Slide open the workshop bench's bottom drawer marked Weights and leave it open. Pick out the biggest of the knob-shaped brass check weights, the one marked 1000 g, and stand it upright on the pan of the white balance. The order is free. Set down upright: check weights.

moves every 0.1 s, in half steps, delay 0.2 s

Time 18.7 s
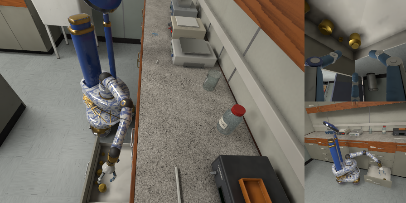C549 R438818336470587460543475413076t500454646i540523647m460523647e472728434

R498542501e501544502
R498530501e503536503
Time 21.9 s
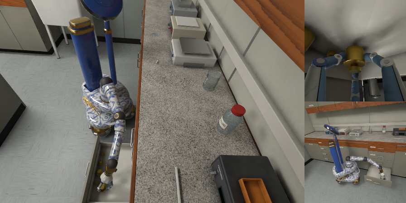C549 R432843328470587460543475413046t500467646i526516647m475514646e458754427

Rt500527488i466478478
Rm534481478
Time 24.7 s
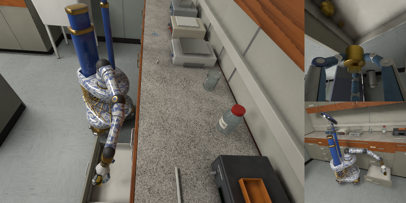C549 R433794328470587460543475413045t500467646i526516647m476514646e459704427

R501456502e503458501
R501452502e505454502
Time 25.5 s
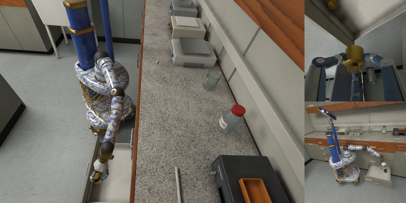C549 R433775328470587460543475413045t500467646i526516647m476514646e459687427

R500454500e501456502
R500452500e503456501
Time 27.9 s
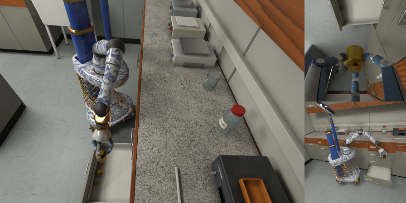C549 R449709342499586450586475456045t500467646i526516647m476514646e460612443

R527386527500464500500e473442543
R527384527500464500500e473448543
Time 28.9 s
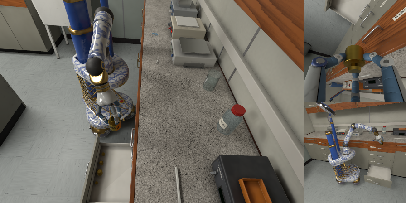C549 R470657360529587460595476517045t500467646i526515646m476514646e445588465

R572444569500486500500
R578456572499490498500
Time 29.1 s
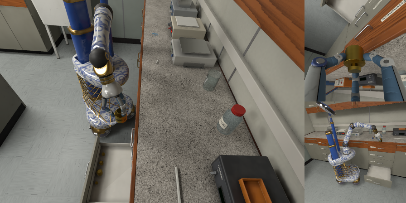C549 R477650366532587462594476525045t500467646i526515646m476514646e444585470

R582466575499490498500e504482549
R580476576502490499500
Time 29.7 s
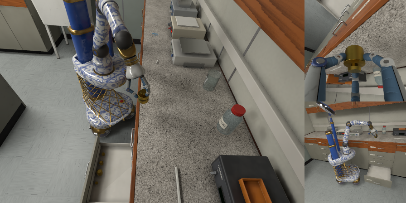C549 R503642390536587466591476534045t500467646i526516646m476514646e444580485

R566480589500490500500
R563478592502492499500
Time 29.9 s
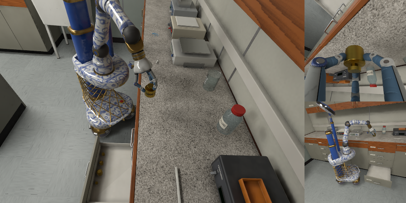C549 R511641399538587467589476538045t500467646i526516646m476514646e442579488

R560478596502492499500
R555478598500492500500
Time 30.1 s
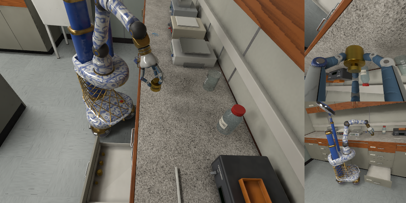C549 R518639409538587468588476540045t500467646i526516646m476514646e441578491

R551478600500492500500
R548476601501494497500
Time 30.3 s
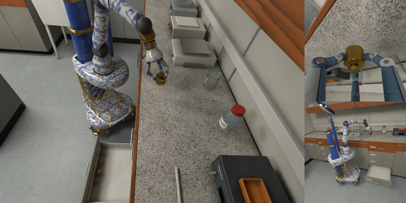C549 R524637419539587469587476543045t500467646i526516646m476514646e439578494

R544476603501494497500
R540476605500492500500
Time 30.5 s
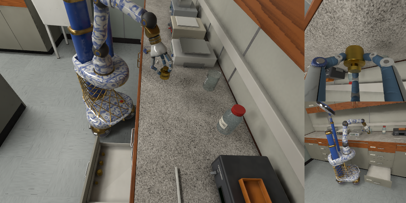C549 R530636430540587470586476545045t500467646i526516646m476514646e438577496

R539478607500492500500
R541476607500494500500
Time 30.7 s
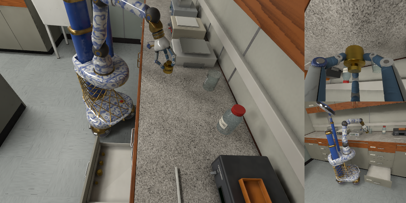C549 R534634441541587471585476547045t500467646i526516646m476514646e436577498

R540476605502494499500
R540476605502492499500
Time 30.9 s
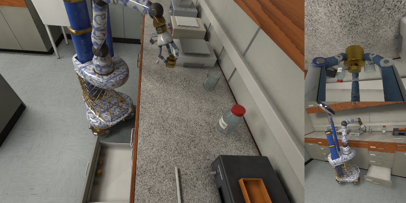C549 R539632452541587472584476549045t500467646i526516646m476514646e436577499

R538478606500492500500
R540476605499492498500
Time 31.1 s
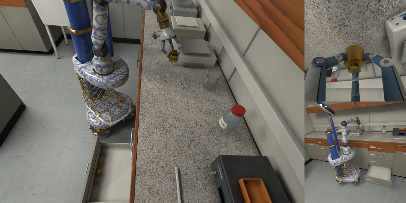C549 R543630463542587474583476551045t500467646i526516646m476514646e437577500

R540476605499494498500
R538476606502494499500
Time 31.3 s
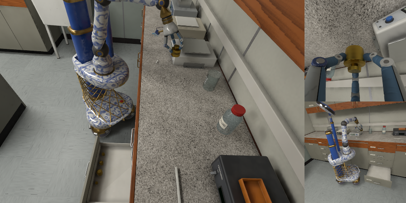C549 R548628475543587474581476553045t500467646i526516646m476514646e440577502

R540478605502492499500e539510529
R544478603500492500500
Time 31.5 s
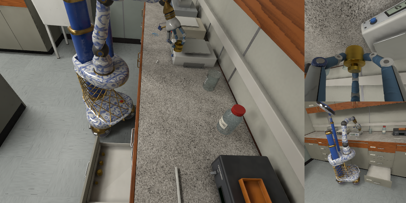C549 R552626486543587475580476555045t500467646i526515646m476514646e443578504

R548480601499492498500
R555490589499494498500
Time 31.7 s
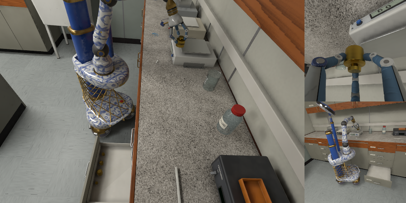C549 R557624497543587477579476557045t500467646i526516646m476514646e448580508

R562500575501494497500
R567510558
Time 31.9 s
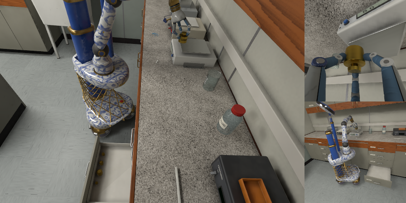C549 R563624507544587477577476559045t500467646i526516646m476514646e455582511

R568514540
R571520525
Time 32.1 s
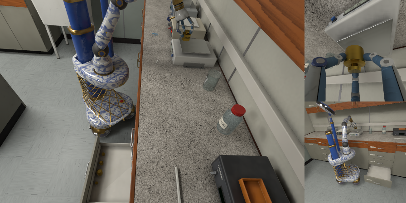C549 R570625514545587478577476560045t500467646i526516646m476514646e463586514

R568524516
R553518507499498498500
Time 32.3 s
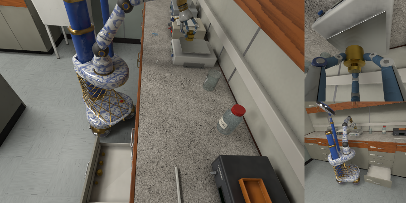C549 R578628516544587478577476560045t500467646i526516646m476514646e471592516

R536508502
R516500502
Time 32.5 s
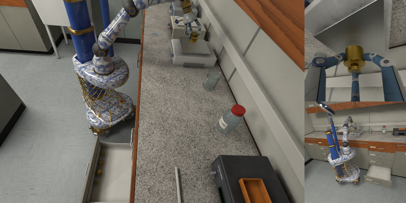C549 R584631517544587479576476560045t500467646i526516646m476514646e478598517

hold
hold
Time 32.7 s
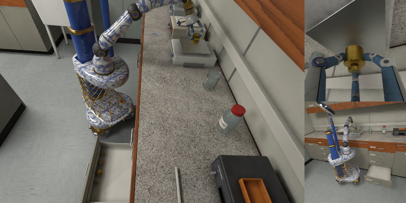C549 R587633518545587479576476560045t500467646i526516646m476514646e481601518

hold
hold
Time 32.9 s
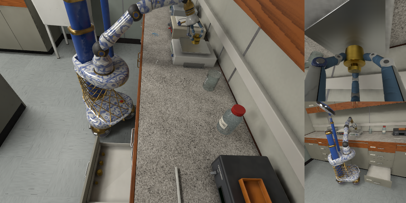C549 R587632518545587479576475560045t500467646i526516646m476514646e481601518

hold
R496490500
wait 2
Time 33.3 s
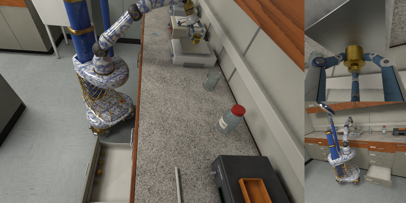C549 R587632518545587479576475560045t500467646i526516646m476514646e481601518

hold
hold
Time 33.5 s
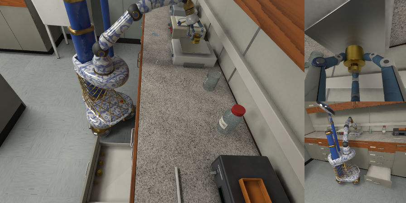C549 R586632518545587479576475560045t500467646i526516646m476514646e481601517

R497498499
R497502499
R496504500
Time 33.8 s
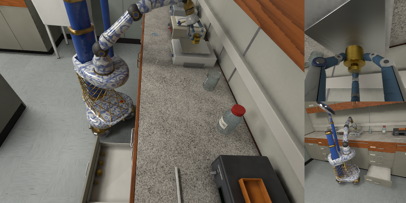C549 R587633517545587479576475560045t500467646i526516646m476514646e481600517

R496504502
R498506501
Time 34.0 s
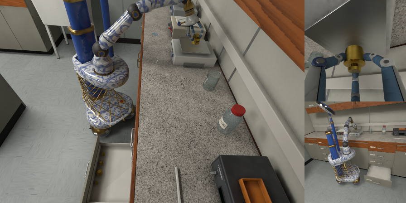C549 R586633517545587479576475560045t500467646i526516646m476514646e480600517

R498506501
R496506500
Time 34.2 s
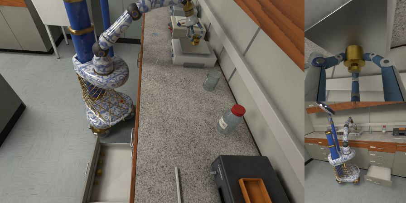C549 R587635518545587479576475560045t500467646i526516646m476514646e480600518

R496504500
R497504499
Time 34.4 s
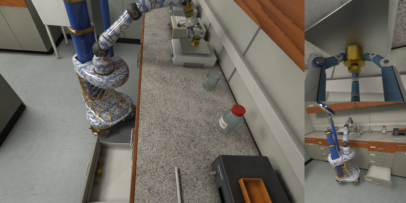C549 R586636517545587479576475560045t500467646i526516646m476514646e479599518

R498504501
R496504502
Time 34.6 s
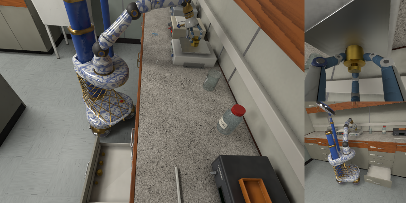C549 R586637517545587479576475560045t500467646i526516646m476514646e479599517

R496508502
R498492501
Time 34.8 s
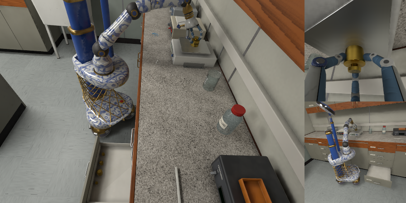C549 R586638517545587479576475560045t500467646i525516646m476514646e478598517

hold
hold
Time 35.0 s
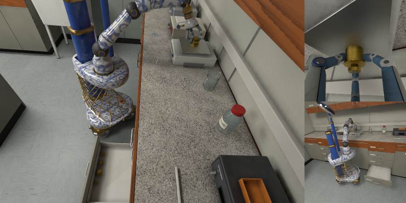C549 R586638517545587479576475560045t500467646i525516646m476514646e479599518

hold
hold
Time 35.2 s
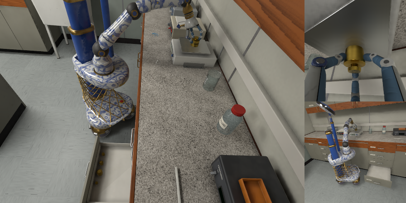C549 R586638517545587479576476560045t500467646i525516646m476514646e479599517

hold
R498500501t500514496i480489491m518490492
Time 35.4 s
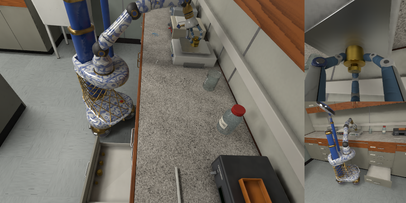C549 R586638517545587479576475560045t500467646i525516646m476514646e479599517

Rt500501500i499500500m501500500
R498500501t500499500i501500500m499500500
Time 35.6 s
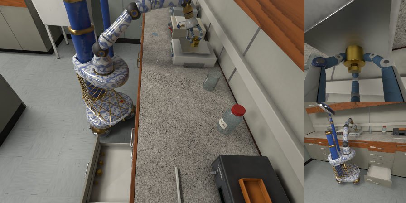C549 R586638517545587479576475560045t500467646i525516646m476514646e479599517

R498498501t500498500i501500500m499500500
R488484503t500498500i501500500m500500499
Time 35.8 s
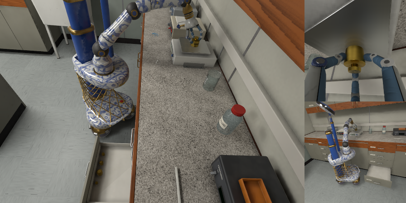C549 R586638517545587479576475560049t500466646i527518647m473516647e479599518

R477464508t500497500i502500500m500500499
R461444511t500492500i509504500m492505499
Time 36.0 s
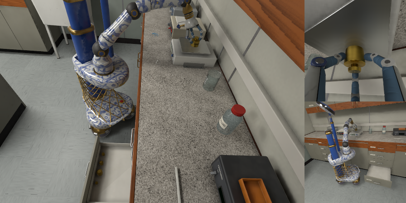C549 R586637518545587479576475560051t500465646i527517647m471517648e478598518

R449430509t500486500i513507500m486508499
R436432498t500487501i514507500m486508500
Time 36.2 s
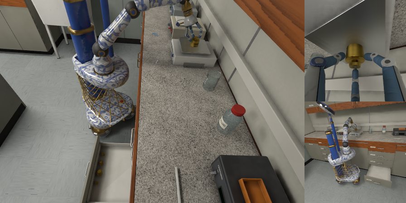C549 R581629519546586479576475560060t500460646i532519647m468519647e475596518

R427438489t500492501
R430450481t500498500
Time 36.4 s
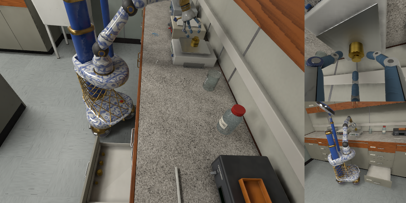C549 R576624519546586479576475560076t500452646i538523647m461523647e470591517

R441462480
R457474486
